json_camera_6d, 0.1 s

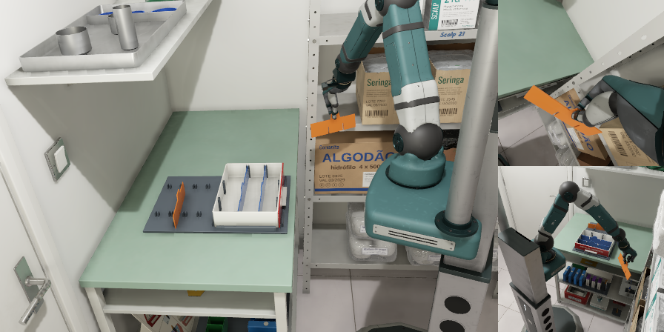R 299 -180 1659, 16 90 41, -29 -36 89, 0, tips 15 40 124, 16 52 125, 6 45 64. Base. Camera 920, -8 -85 -53
{"arm": {"position": [0.299, -0.180, 1.659], "rotation": [-0.944, 0.259, -0.202, -0.288, -0.355, 0.889], "gripper": 0.000, "thumb": [0.015, 0.040, 0.124], "index": [0.016, 0.052, 0.125], "middle": [0.006, 0.045, 0.064]}, "base": [0.000, 0.000, 0.000]}

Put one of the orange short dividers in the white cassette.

{"arm": {"position": [0.373, -0.185, 1.652], "rotation": [-0.981, 0.181, -0.071, -0.137, -0.384, 0.913], "gripper": 0.000, "thumb": [0.017, 0.053, 0.119], "index": [0.018, 0.040, 0.120], "middle": [0.006, 0.045, 0.063]}, "base": [0.000, 0.000, 0.000]}
